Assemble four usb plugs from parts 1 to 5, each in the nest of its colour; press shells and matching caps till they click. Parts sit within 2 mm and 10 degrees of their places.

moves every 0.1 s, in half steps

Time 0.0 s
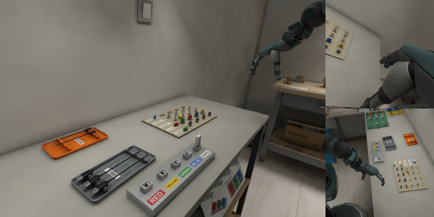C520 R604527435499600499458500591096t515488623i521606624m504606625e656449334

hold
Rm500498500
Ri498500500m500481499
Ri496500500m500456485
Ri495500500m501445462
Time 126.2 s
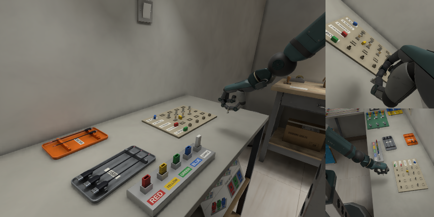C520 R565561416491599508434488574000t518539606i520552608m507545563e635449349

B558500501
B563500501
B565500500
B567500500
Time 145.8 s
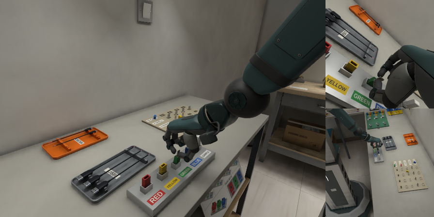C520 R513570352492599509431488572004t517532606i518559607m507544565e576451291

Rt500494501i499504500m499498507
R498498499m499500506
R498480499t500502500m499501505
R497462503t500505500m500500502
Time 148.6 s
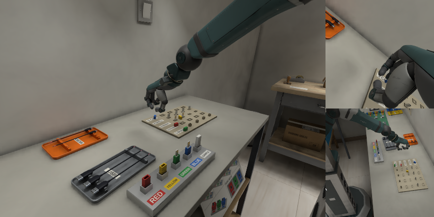C520 R498561409497600504432495573005t517533606i518561607m506544574e572466330

B435500497
B435500497
B439500497
B444500498
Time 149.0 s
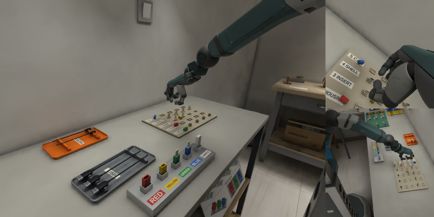C520 R517561431497600504433495574005t517533606i518561607m506544574e591466351

B451500498
B460500498
B472500499
B485500500
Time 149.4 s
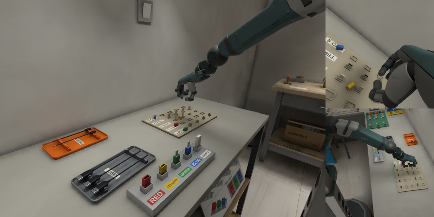C520 R527561444496600504433495574005t517533606i518561607m506544574e602466365

hold
hold
hold
hold
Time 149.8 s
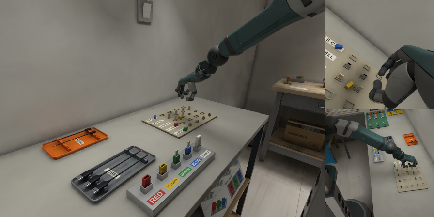C520 R527561444497600504433495574005t517533606i518561607m506544574e603466366

R501522498 B500500500
R497542497
R497552497
R499550497
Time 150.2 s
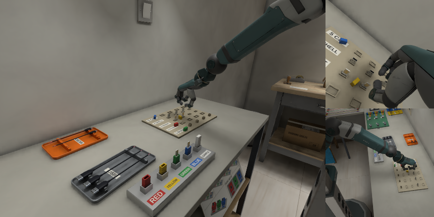C520 R527569443497600504433495574005t517533606i518561607m506544574e601468368

R501544498
R500536500
R500528500
R500518500
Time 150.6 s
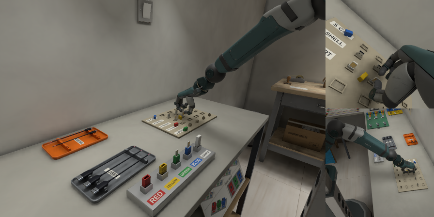C520 R527576443497600504433495574005t517533606i518561607m506544574e599472370

R501510498
hold
R500500500
hold
Rt500503500i500496500
hold
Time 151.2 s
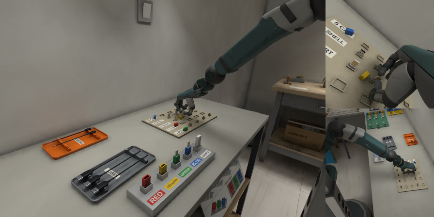C520 R527577443496600504433495574004t517533607i518561608m506544574e598472371

Rt500503500i500495500
Rt500502500i500495500
Rt500502500i500495500
Rt500502500i501495500
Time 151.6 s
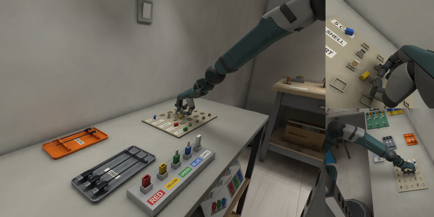C520 R527577443496600504433495574000t518536607i519555608m506544574e598472371

Rt500503500
hold
Rt500500499
Rt500502498i500497498m500500499
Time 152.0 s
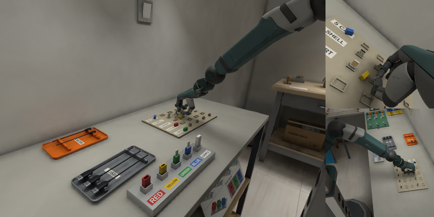C520 R527577443496600504433495574000t517538607i519552608m506544574e598472371

Rt501504497i501495497m500500497
hold
Rt501505498i501495497m500500497
Rm500500497
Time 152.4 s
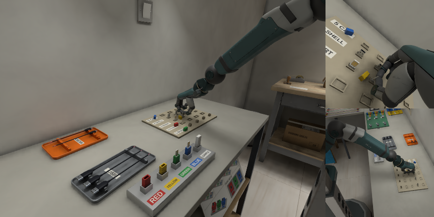C520 R527577443496600504433495574000t518538606i520552608m506544571e598472371

Rm500500497
Rm500500497
R500498500
R500494500m500500497
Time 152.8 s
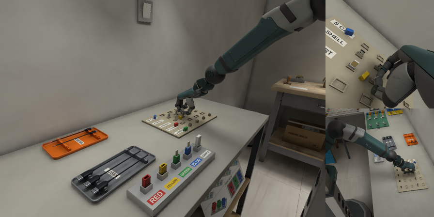C520 R527577443496600504433495574000t518539606i520552608m506544567e598472371

R501484498
R501466498m500500497
R503448497
R518432483502500501500
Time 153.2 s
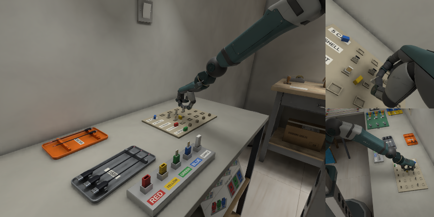C520 R528569442496600504433495574000t518539606i520552608m506544564e600469368

R534430465501500503500m500501498
R554454444501500503500
R568482431501500503500
R574496425501502503500
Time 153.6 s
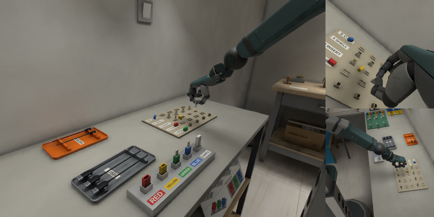C520 R540560430494600506433491574000t518539606i520552608m506545562e611458357

R575500423501502503500
R573502422501500503500
R569502427502500501500
R559500439502500501500
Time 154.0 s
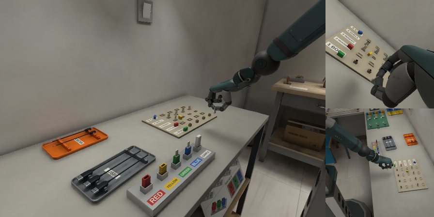C520 R555560414492599508434488574000t518539606i520552608m506545562e622451345

R546500454
R525502474500500500500
hold
hold
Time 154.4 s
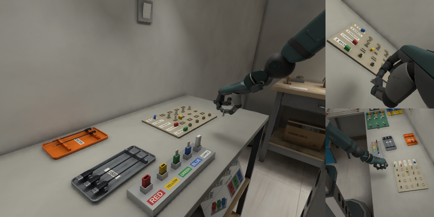C520 R560561409492599509434488574000t518539606i520552608m506545562e627449340

R500500500
hold
B506500500
B516500501
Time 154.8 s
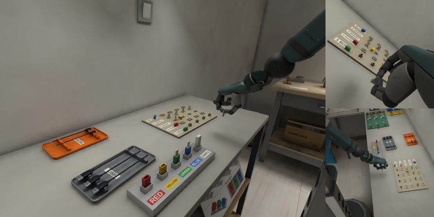C520 R559561409492599509434488574000t518539606i520552608m506545562e627449339

B527500502
B537500503
B546500503
B554500504
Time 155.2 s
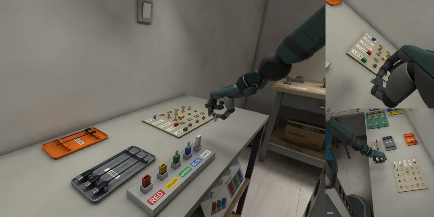C520 R547561395492599509434488574000t518539606i520552608m506545562e617449327

B561500504
B565500504
B567500504
B567500505
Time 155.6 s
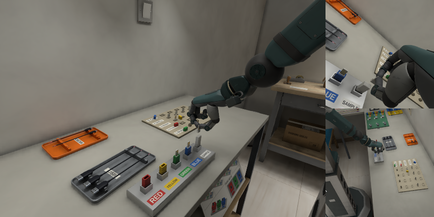C520 R528561372492599509433488573000t518539606i520552608m506545562e599449306

B565500504
B561500504
B556500504
B549500504
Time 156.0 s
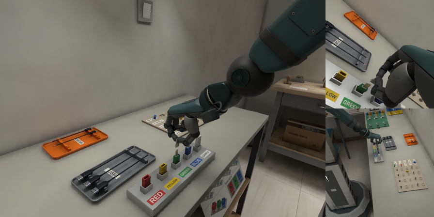C520 R511561351492599509432488572000t518539606i520552608m506545562e582449286

B540500503
B530500502
B519500501
B509500500
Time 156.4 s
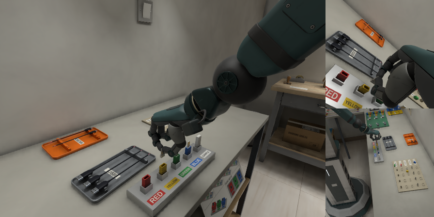C520 R503561341492599509432488572000t518539606i520552608m506545562e573449275

hold
hold
hold
hold
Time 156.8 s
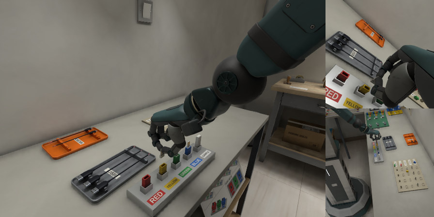C520 R503561342492599508432488572000t518539606i520552608m506545562e573449274

R504512501496504499500 B500500500
R508524501494506500500
R506526502494504498500
R502518501498502499500
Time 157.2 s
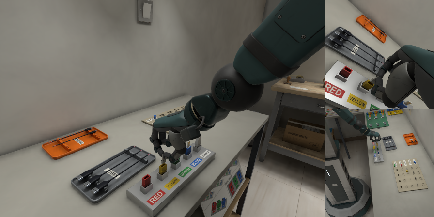C520 R504565342493600505434491574000t518539606i520552608m506545562e571450277

R500510500
hold
hold
hold
R500500500502498501500
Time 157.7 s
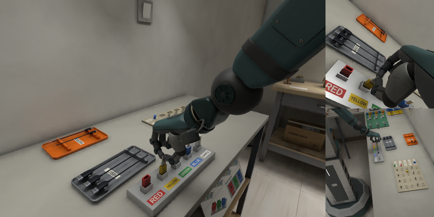C520 R504566342492600506434491574000t518539606i520552608m506545562e570450277

R500502500504498501500
R500506500504498501500
R500508500
R500510500
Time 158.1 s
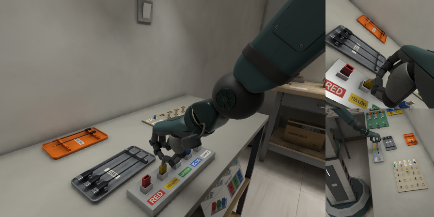C520 R504567342491599508433488573000t518539606i520552608m506545562e569450278

R500512500
R500516500
R501516498
R501512498
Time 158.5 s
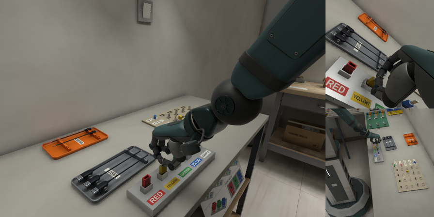C520 R504570342491599508433489573000t518539606i520552608m506545562e568451280

R500508500
hold
hold
hold
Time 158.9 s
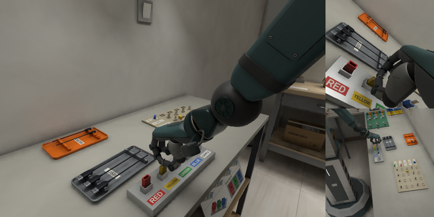C520 R504570342491599508433489573000t518539606i520552607m506545562e567451280

Rt500502499i500497498
Rt500500499i500499500
Rt500498500i500502500
Rt500496501i500505500
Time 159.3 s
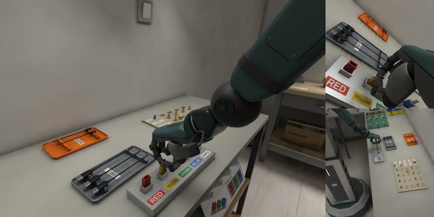C520 R504570342491599508433489573000t518537605i519553607m506545562e567451280

Rt500493502i499509500m500499503
Rt500492502i499508500m500499506
Rt500493502m500500507
Rt500494501i499501501m500500506
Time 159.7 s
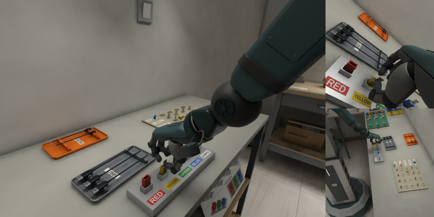C520 R504570342491599508433489573006t517531606i518561607m506544568e567451280

R500492500m500500506
R500472500m500500502
R490456512t500503500m500500502
R469454530499500497500t500505499i500500499m500500502
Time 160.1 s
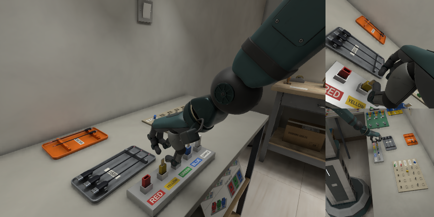C520 R503565342491599508433489573010t517528607i518561608m506544572e570450278

R446466550497498497500t500505499m500500502
R431484564497498497500
R425496571499498497500
R424500575499498497500
